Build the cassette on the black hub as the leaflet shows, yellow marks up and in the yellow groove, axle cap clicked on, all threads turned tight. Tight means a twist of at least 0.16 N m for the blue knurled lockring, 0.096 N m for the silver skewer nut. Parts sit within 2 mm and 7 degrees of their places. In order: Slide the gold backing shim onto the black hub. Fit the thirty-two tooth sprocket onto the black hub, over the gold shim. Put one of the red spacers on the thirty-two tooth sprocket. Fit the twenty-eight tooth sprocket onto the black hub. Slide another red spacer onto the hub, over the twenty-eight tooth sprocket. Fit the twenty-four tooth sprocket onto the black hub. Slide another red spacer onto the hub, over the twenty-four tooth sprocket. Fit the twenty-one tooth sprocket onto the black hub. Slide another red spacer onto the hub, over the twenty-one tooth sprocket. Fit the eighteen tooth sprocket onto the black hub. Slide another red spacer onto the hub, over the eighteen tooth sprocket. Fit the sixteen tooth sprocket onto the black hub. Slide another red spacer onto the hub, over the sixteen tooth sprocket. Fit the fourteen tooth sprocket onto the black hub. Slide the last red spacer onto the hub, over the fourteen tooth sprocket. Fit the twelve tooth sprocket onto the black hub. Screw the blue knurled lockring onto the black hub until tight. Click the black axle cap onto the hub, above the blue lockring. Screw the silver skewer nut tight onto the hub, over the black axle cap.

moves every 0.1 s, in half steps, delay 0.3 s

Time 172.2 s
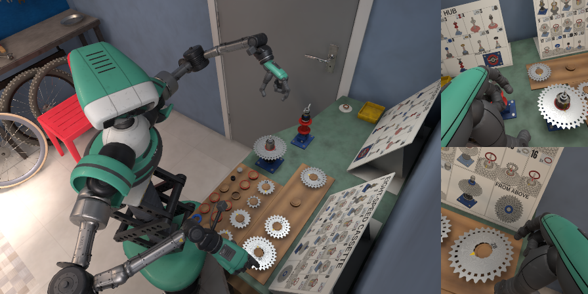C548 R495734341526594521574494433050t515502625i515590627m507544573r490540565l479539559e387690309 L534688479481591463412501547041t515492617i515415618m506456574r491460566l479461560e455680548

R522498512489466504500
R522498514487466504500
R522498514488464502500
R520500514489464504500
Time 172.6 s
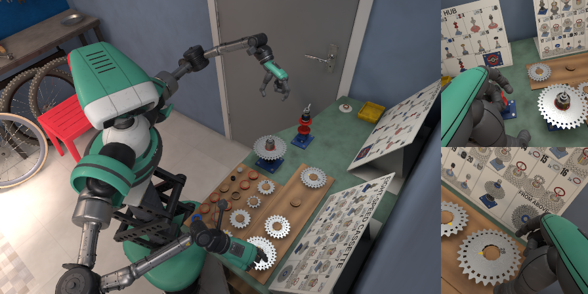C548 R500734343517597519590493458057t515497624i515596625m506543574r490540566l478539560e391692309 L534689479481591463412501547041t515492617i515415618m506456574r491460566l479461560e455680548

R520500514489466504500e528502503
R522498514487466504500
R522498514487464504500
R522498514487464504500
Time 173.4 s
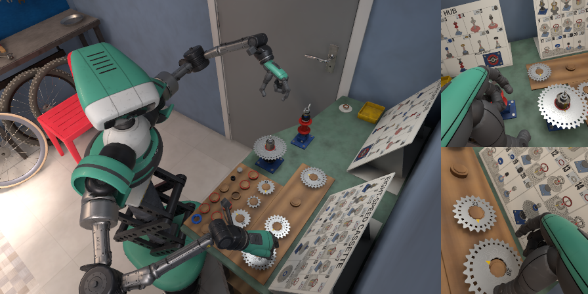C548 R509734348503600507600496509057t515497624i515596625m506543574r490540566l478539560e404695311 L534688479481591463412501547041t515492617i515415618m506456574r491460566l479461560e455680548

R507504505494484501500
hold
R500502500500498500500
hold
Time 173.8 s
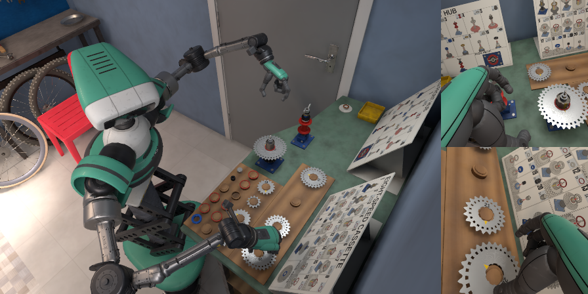C548 R512734350500600501596500528057t515497624i515596625m506543574r490540566l478539560e410697313 L534689479481591463412501547041t515492617i515415618m506456574r491460566l479461560e455680548

hold
R502508502497500506500
R502518502496500510500
R502518500496500510500
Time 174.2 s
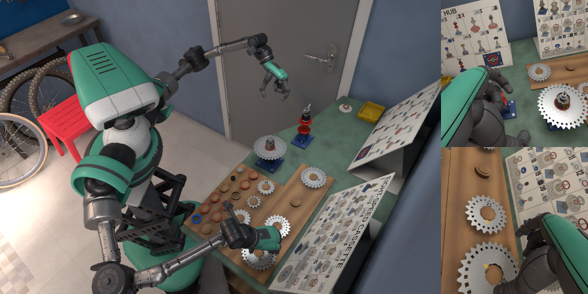C548 R512734350500600500595500530057t515497624i515596625m506543574r490540566l478539560e411697314 L534688479481591463412501547041t515492617i515415618m506456574r491460566l479461560e455680548

R500514498
R500510500
R498510500
R500508500
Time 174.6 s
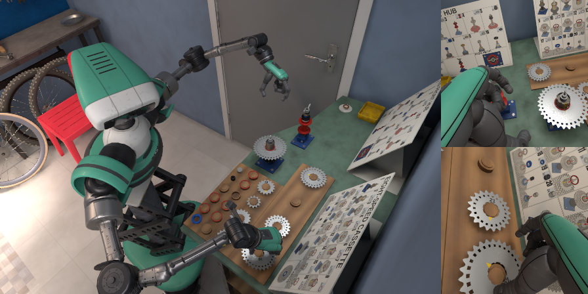C548 R512737350495600498595506530057t515497624i515596625m506543574r490540566l478539560e414698315 L534689479481591463412501547041t515492617i515415618m506456574r491460566l479461560e455680548

R500508500
R500510500
R498510500
R498506500
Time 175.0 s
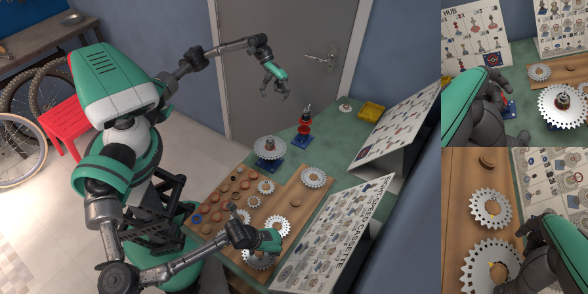C548 R512739350494600498595506530057t515497624i515596625m506543574r490540566l478539560e414698315 L534688479481591463412501547041t515492617i515415618m506456574r491460566l479461560e455680548

R496504499
R496502499
R494500499
R494498499
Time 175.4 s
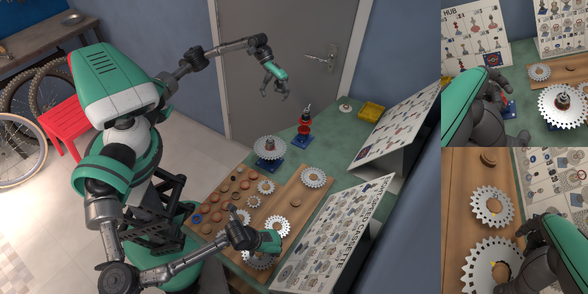C548 R512741350495600498595506530057t515497624i515596625m506543574r490540566l478539560e413699315 L534688479481591463412501547041t515492617i515415618m506456574r491460566l479461560e455680548

R494500499
R494500499
R494500497
R494498497
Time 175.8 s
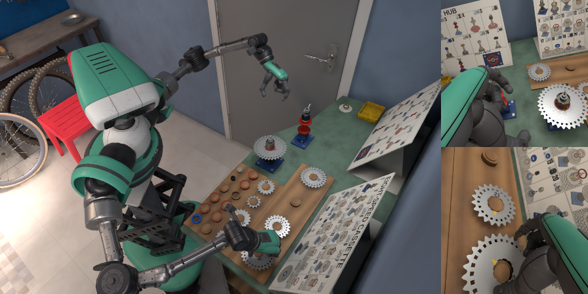C548 R511741350495600498595506530057t515497624i515596625m506543574r490540566l478539560e412699315 L534689479481591462412501547041t515492617i515415618m506456574r491460566l479461560e455680548

R494498497
R496496499
R500494500
R504488503
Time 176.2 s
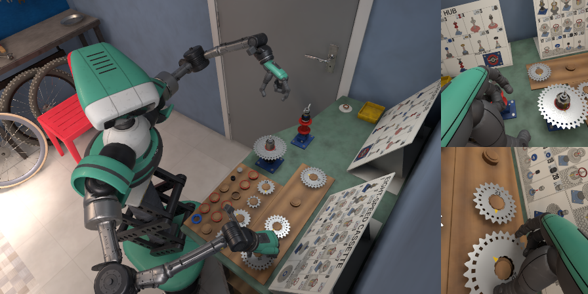C548 R510741349495600498595506530057t515497624i515596625m506543574r490540566l478539560e411699314 L534689479481591462412501547041t515492617i515415618m506456574r491460566l479461560e455680548

R504486503
R504480501
R504474501
R506472501
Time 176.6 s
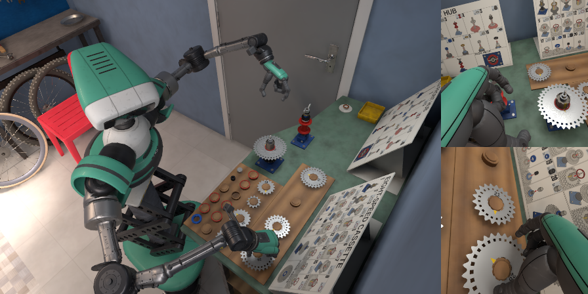C548 R510740349495600498595506530057t515497624i515596625m506543574r490540566l478539560e411698314 L534689479481591463412501547041t515492617i515415618m506456574r491460566l479461560e455680548

R506474501
R504484503
R500494502
hold
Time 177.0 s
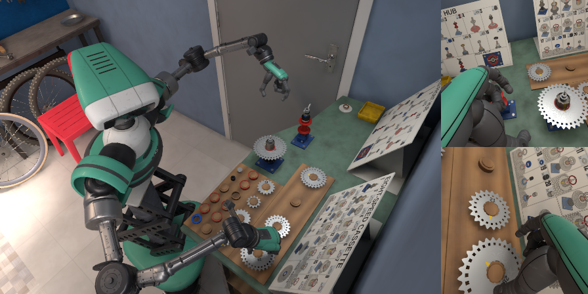C548 R511736349495600498595506530057t515497624i515596625m506543574r490540566l478539560e413697314 L534688479481591463412501547041t515492617i515415618m506456574r491460566l479461560e455680548

hold
Ri500501500
Rt500498500i500503500
Rt500494500i500506499
Rt500492499i500508499
Rt500493499i500507499
hold
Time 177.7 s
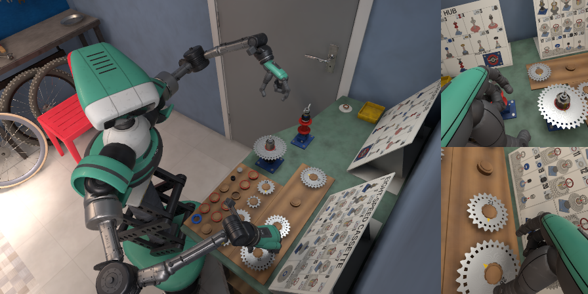C548 R511734350495600498595506530058t515497624i515597625m506543574r490540566l478539560e413697315 L534689479481591462412501547041t515492617i515415618m506456574r491460566l479461560e455680548

hold
hold
hold
hold
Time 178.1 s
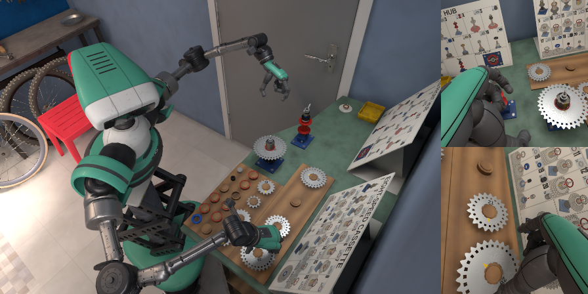C548 R511734350495600498595506530071t515488623i515605624m506543574r490540566l478539560e413697315 L534689479481591463412501547041t515492617i515415618m506456574r491460566l479461560e455680548

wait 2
R496500497502506498500t500510501i500495501 L496500475500502500500
R493500495505514497500t500515501i500489501 L492500448500504500500e516492487
R489502492507520497500t500515499i500488501 L488504417500506500500e524494480
R489502490509522497500t500511493i500492499 L485506398500506500500e529494474
R488504490511524496500t500506495i500492492e473492491 L482514388500506500500
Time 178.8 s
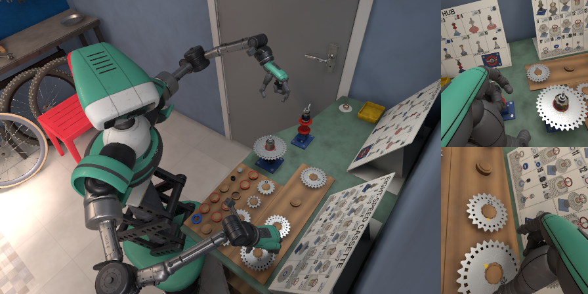C548 R511734350495600498596505529068t515490624i515603625m506543574r490540566l478539560e413697314 L534689478480591462412501547041t515492617i515415618m506456574r491460566l479461560e456680548

R486504489509526495500t500503495i500496495 L484518388500506498500
R483502491509528495500t500503498i500498499 L484524390500508498500
R483506491511528496500t500507498i500495501m500500498r500500498l501500499 L484532392500512500500
R486504489511528496500t500499500i500499497m501500500r499500500l501500500 L486534392498512500500
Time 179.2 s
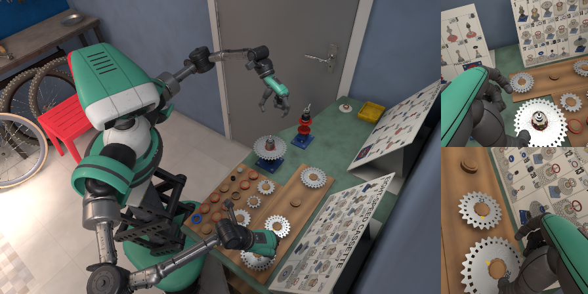C548 R509735348497600505599502514043t515507619i515588624m506543574r490540566l478539560e408697313 L531690459479591464414500551041t515492617i515415618m506456574r491460566l479461560e462678542

R486504489511528496500t498498500i500500496r500500501 L486538392498510500500
R483504491509528495500t500496500m500500501r500500501 L483540394500508500500
R482504489509530495500 L483538394500508498500
R484504489511528496500 L483540394500508498500e534504429
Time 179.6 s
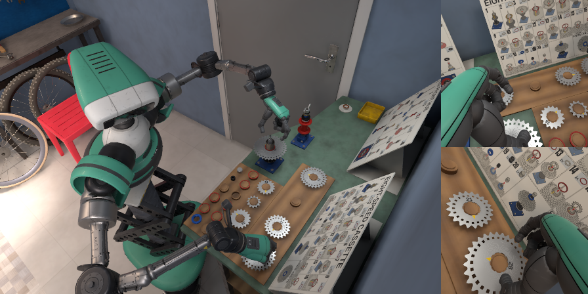C548 R506735346503599513600498491037t515511617i515583620m506543573r490540565l479539559e402695311 L528697433476591466419501558041t515492617i515415618m506456574r491460566l479461560e471679532

R485504491511528496500 L486540392498508500500e528504430
R485504491511528496500 L487540394498508500500
R483502491509528495500 L485538394500508500500
R484504489509528497500 L485538394500508498500
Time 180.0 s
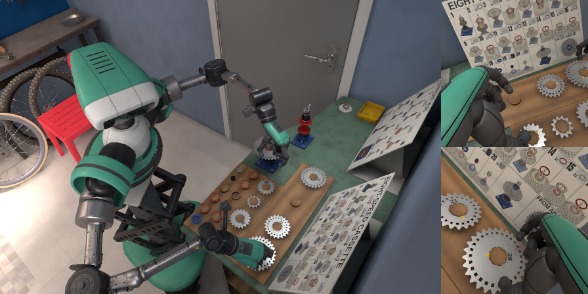C548 R503736344509598518596496473041t515508617i515585618m506543574r490540566l479539560e396694310 L524705414474591468422500563041t515492617i515415618m506456574r491460566l479461560e478681518

R483504491511528496500 L485540394498508498500
R484504489511528496500 L485540394498506498500e508510406
R483504491509528495500 L485542394500506500500e500510401
R485504491509528495500 L486544400500508500500e492516403
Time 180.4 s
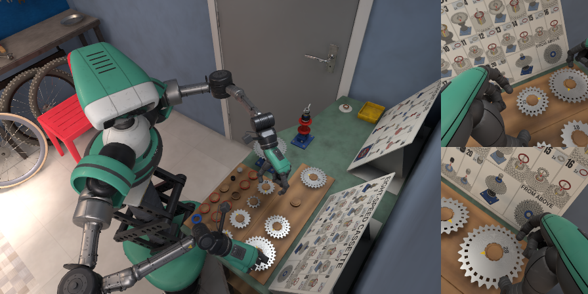C548 R500737342517596522587496452041t515508617i515585618m506543574r490540566l479539560e392692309 L521714389472591470427500568041t515492617i515415618m506456574r491460566l479461560e483683500

R485504493511526498500 L489554411498510498500e487526409
R485504493509524497500 L493566432498508498500e484532428
R487504494507522497500 L495576455500506498500e484538449
R490502496507518497500 L500566478498504498500e489534472
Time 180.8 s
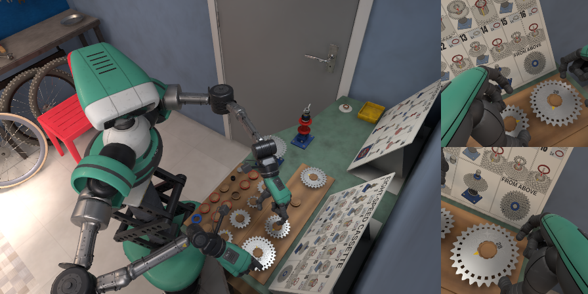C548 R497738341525593525576497435041t515508617i515585618m506543574r490540566l479539560e388691309 L518723368470591472431500573041t515492617i515415618m506456574r491460566l479461560e483686480

R492502497504512499500 L501552492498502500500e492526487
R496500497502506500500 L502528500e497512495
L500510500500500500500e500506500
hold
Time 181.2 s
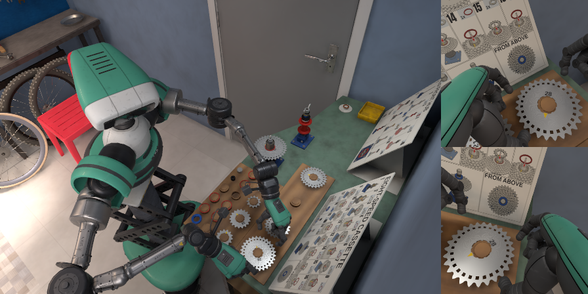C548 R495739339531591526565499424041t515508617i515585618m506543574r490540566l479539560e386690309 L517737359470591473435501576041t515492617i515415618m506456574r491460566l479461560e480693468

L500498500
hold
R498498502
L500500502
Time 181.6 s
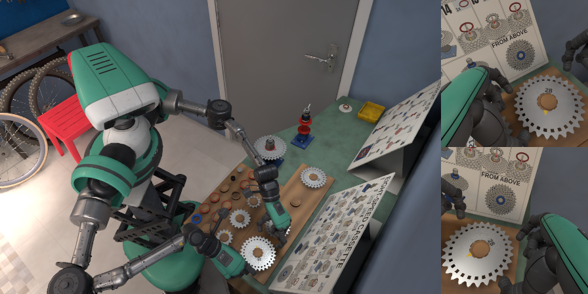C548 R494739339531592526564499423041t515508617i515585618m506543574r490540566l479539560e386691309 L517740359469591473435501576041t515492617i515415618m506456574r491460566l479461560e480695467

L500500502
R500500500 L500500502
hold
hold
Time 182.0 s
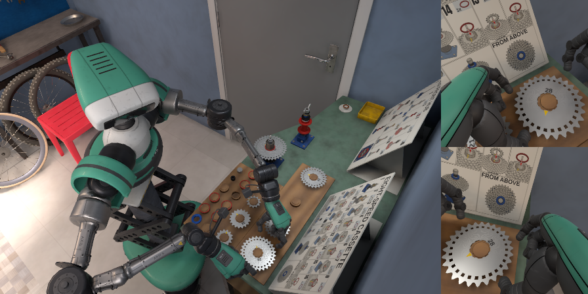C548 R494739339531592525564499423041t515508617i515585618m506543574r490540566l479539560e386690309 L517740359469591473435501576041t515492617i515415618m506456574r491460566l479461560e480695468

hold
R502514498 L502512498
R504528499500502500500 L506526499498502498500
R504532499 L506530499
R504524501 L504524499
R504516503500500498500 L498516498
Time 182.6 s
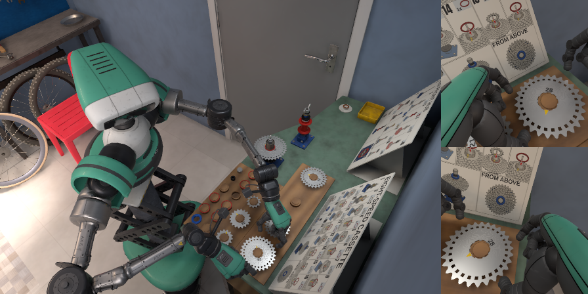C548 R494740339531592525564499423041t515508617i515585618m506543574r490540566l479539560e386691309 L517740359470591473435501576041t515492617i515415618m506456574r491460566l479461560e480695468

R503510505 L496510497
R505504505 L495504495
R505502505498500500500 L495502495
R506500503 L494500497
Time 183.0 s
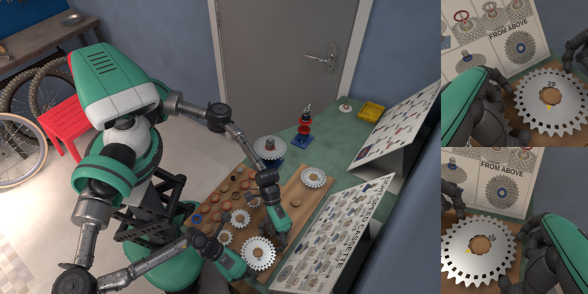C548 R495745339531592525564500423041t515508617i515585618m506543574r490540566l479539560e388693309 L518745359470591473436502577041t515492617i515415618m506456574r491460566l479461560e479698467

hold
hold
L502500500498500500500
hold
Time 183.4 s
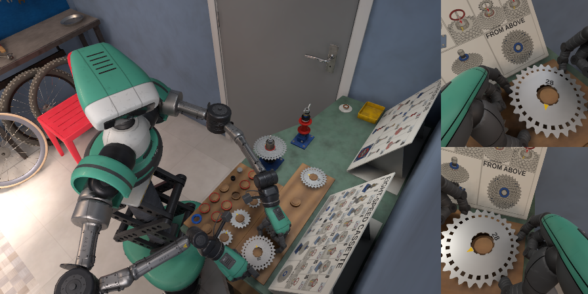C548 R496746340532591525564499423041t515508617i515585618m506543574r490540566l479539560e389694309 L517746358470591473436502577041t515492617i515415618m506456574r491460566l479461560e478698466

hold
hold
Rt501501500
hold
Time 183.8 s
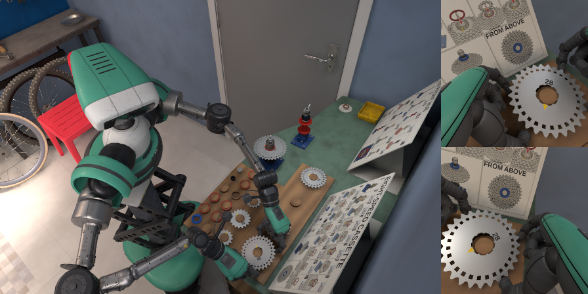C548 R496746340532591525564499423041t514508617i515585618m506543574r490540566l479539560e389694309 L517746358470591472436503577041t515492617i515415618m506456574r491460566l479461560e478699466

L502500498t499499500
hold
R502502500
hold
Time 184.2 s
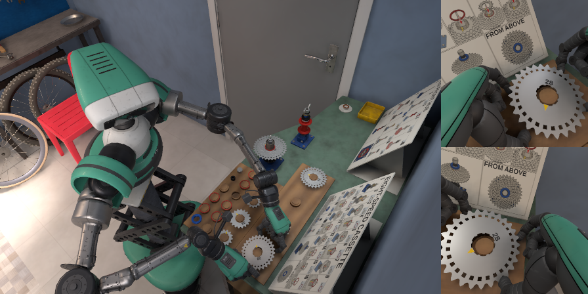C548 R497746340532591525564499423041t515509617i515585618m506543574r490540566l479539560e389694309 L517746358470591472436502577041t515492617i515415618m506456574r491460566l479461560e479699466

Rt501500499
hold
R498500500500500500500 L498500500
R492500499t500499500 L492500499502500500500
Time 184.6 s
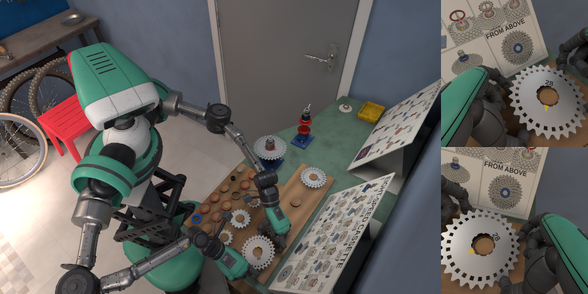C548 R497746340532591525564499423041t515509617i515585618m506543574r490540566l479539560e389694309 L517746358470591472436503577041t515491617i515415618m506456574r491460566l479461560e478699466

R490498498502500500500 L492500501
R492498499t499500501
L502500502
L503500505t501501500
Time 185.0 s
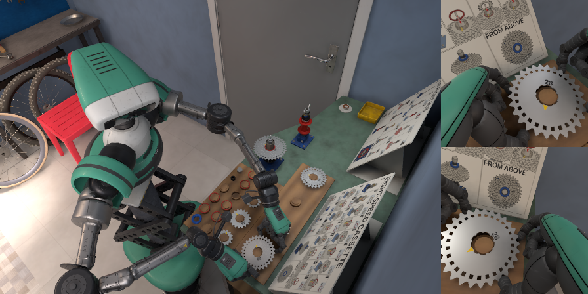C548 R496746340532591525564499423041t516508616i515586618m506543574r490540566l479539560e389694309 L516746358470591473436502577040t514491617i515415618m506456574r491460566l479461560e478698466

R498500500 L505500505
R494500497 L507500507t500501500
R493500495 L507500505t500501500
hold
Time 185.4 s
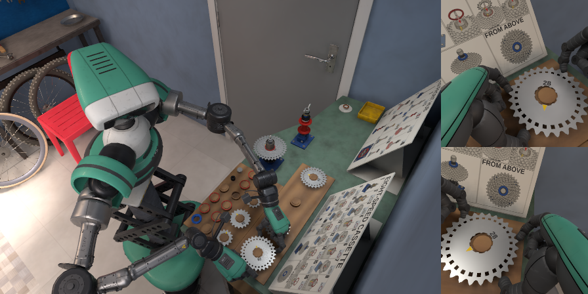C548 R495746340532591526564500423041t515508617i515586618m506543574r490540566l479539560e388693309 L516746358470591473436502577040t515491617i515415618m506456574r491460566l479461560e479698466

Lt499501500
hold
Rt499499500 Lt499500500
hold
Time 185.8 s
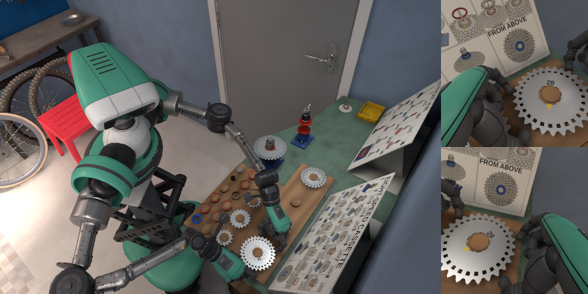C548 R494746339532591526564500423041t515508617i515586618m506543574r490540566l479539560e386692309 L517747359470591473436502577041t515492617i515415618m506456574r491460566l479461560e479699467

hold
hold
R498498500
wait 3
R506500499498496500500 L500500502500496500500
R511500498498492500500 L498500502498492500500
R512498500500492500500t500501500 L496500499498492500500
R510498502500494500500 L496500497500494500500
R508500503 L495500495
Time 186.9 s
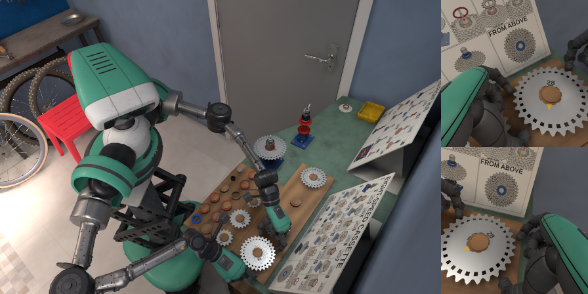C548 R495746339531591526565499424042t515508617i515586618m506543574r490540566l479539560e386692309 L517746359471591472434502575041t515491617i515415618m506456574r491460566l479461560e479699467

R505500505 L493500495
Rt501500500
L498500498
hold
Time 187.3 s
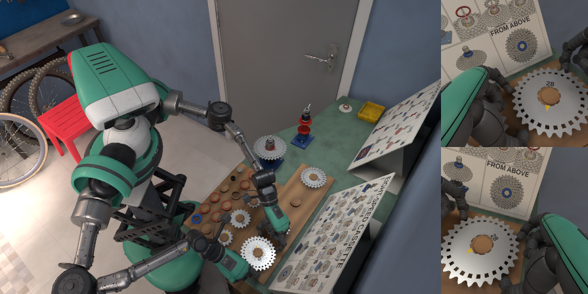C548 R496746339530591527568499427041t514508617i515586618m506543574r490540566l479539560e388693309 L517746359471591471432502573041t514491617i515415618m506456574r491460566l479461560e479698468

Rt502500500 Lt501501501
hold
R500500500
hold
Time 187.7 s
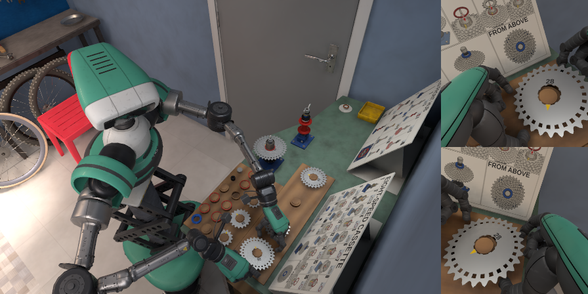C548 R497746339530591527568499427041t514508617i515586618m506543574r490540566l479539560e388693309 L516746358471591471432502573041t514492617i515414618m506456574r491460566l479461560e479698468

R500498502502502500500 L498502502498498498500
R497498504504502503500 L495502503
R496498501 L495502503498498500500t501501500
R496500497
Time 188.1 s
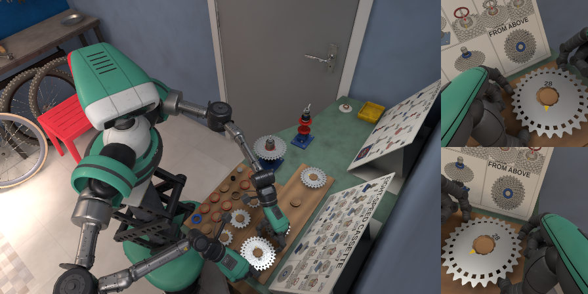C548 R497746340530591527568499426041t515508617i515586618m506543574r490540566l479539560e388693309 L516746358472591471432502573041t515492617i515415618m506456574r491460566l479461560e479698468

R495500495
R495500495 L500502500t500502500
R493500495 L501502504
R493500495 L505502507t500502500
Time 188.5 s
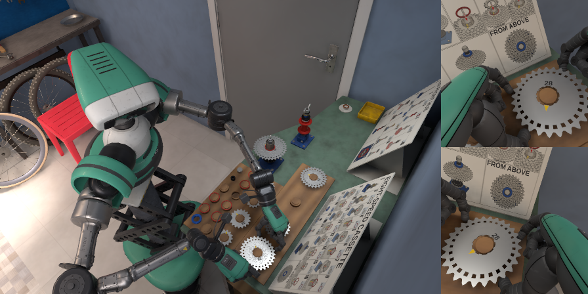C548 R496746340530591528567501426041t515508617i515586618m506543574r490540566l479539560e388693309 L516746359472591470431503572040t515491617i515415618m506456574r491460566l479461560e480698469

hold
Lt498503500
hold
hold
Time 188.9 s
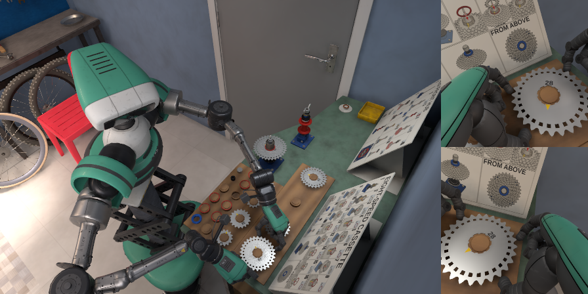C548 R495746339530591528567501426041t515508617i515586618m506543574r490540566l479539560e386692309 L516747359472591470431503572040t517491617i515415618m506456574r491460566l479461560e480698470

R505500497498496498500 L500500502500496498500t497502500e502490502
R509500495496490497500 L500500502500494498500e503490505
R509500495496488497500 L498502500e501494504
R508502499496490497500 L496504497498496500500t498501500
R508500501t499500500 L495502495t498501500
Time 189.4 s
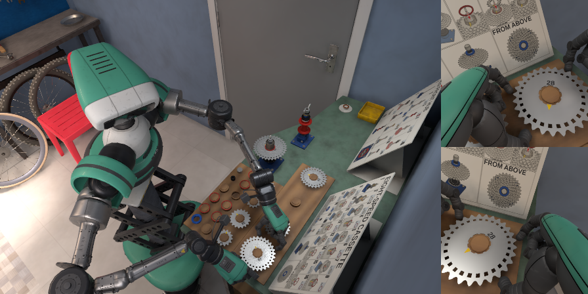C548 R495746338530591528568500427041t515508617i515586618m506543574r490540566l479539560e386692309 L517747360473591470430503571041t517492617i515415618m506456574r491460566l479461560e480698470

R507500505 L493504493500500500500
R505502505
hold
Rt501500500 Lt502500500
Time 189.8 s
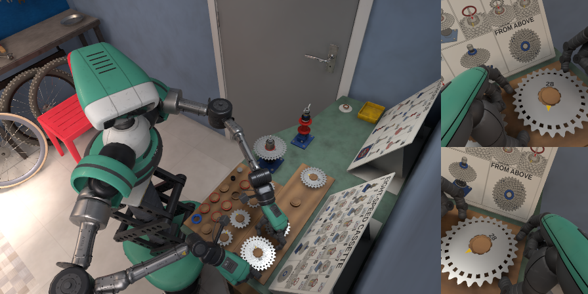C548 R497746338529592528573498431041t515508617i515586618m506543574r490540566l479539560e386692309 L516746359474591468428504569042t513492617i515415618m506456574r491460566l479461560e480696471

Lt503500500
L496504497500498500500
R499500504502502500500 L494502499502492502500t503500501
R499500506504502503500 L492500499502486502500
R497500504 L494500499t502500501
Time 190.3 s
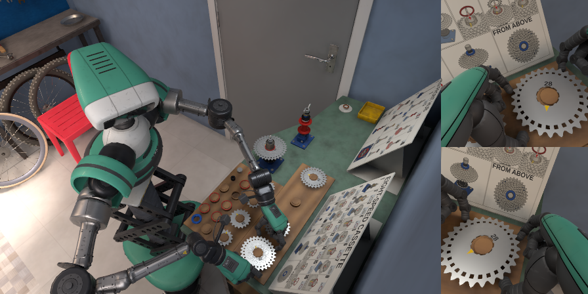C548 R497746339529592528573498431041t515508617i515586618m506543574r490540566l479539560e387692309 L516746359474591469428503570042t513492616i515415618m506456574r491460566l479461560e480696470

R496498499 L496500499500496500500
R495498495
R495500495 L500500500
R495500493 L503500505
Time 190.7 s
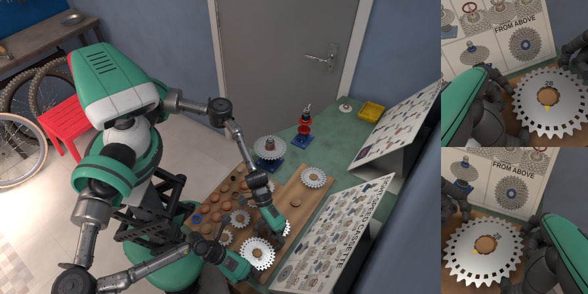C548 R497746339528591529572500431041t515508617i515586618m506543574r490540566l479539560e387692309 L515746359475591468424502565041t516492617i515415618m506456574r491460566l479461560e480695471

R493500493 L505500507t499500500
hold
L502498502
hold
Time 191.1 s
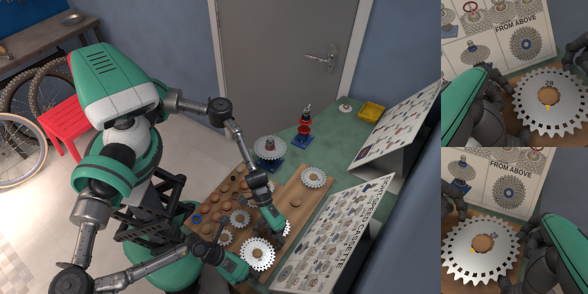C548 R496746338528591529572500431041t515508617i515586618m506543574r490540566l479539560e386692309 L515747360475591468424501565041t517492617i515415618m506456574r491460566l479461560e480695471

L502500500t498500499
Lt499500500
Lt499500500
R505500497500494500500 L498500500500496500500
R510500491500486500500 L496500499498494498500
R512500492498484498500 L496502497498494498500
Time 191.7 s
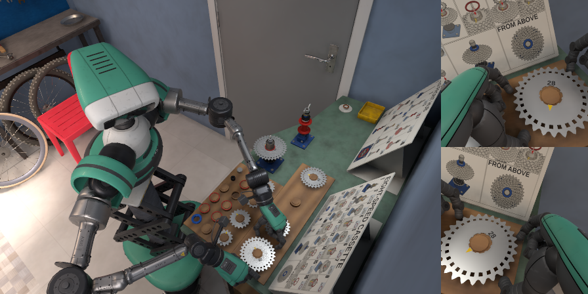C548 R496746338528591529572500431041t515508617i515586618m506543574r490540566l479539560e385691309 L516746360475591468424501565041t515492617i515415618m506456574r491460566l479461560e481695471

R509500493498488498500 L494502497
R506500501 L495504495
R508500503500498500500 L495504493t501500500
R505500505
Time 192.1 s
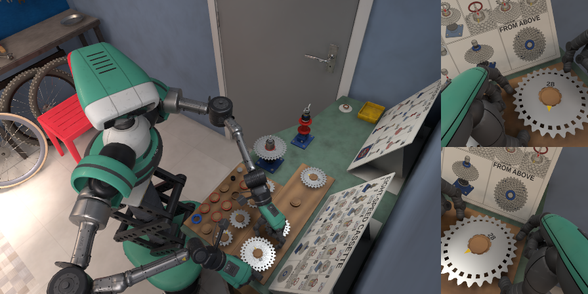C548 R497746337526591531578499437041t515508617i515586618m506543574r490540566l479539560e385691309 L516746360477591467421503562041t514492617i515415618m506456574r491460566l479461560e481695472

L497504495t502500500
hold
hold
hold
